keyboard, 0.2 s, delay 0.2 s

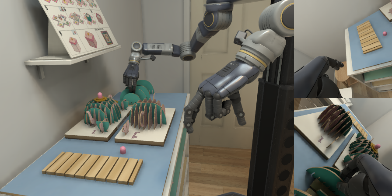R -94 337 1158, -12 99 3, -15 1 -99, 0, tips 16 41 124, 21 55 124, 4 53 122, -10 41 66, -22 39 60. L 137 212 436, 0 100 1, 100 0 10, 96, tips 15 12 123, 24 -105 125, 6 -106 126, -10 -40 66, -21 -39 60. Base. Camera 436, -2 32 95, 100 6 0

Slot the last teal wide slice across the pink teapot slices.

R> r11
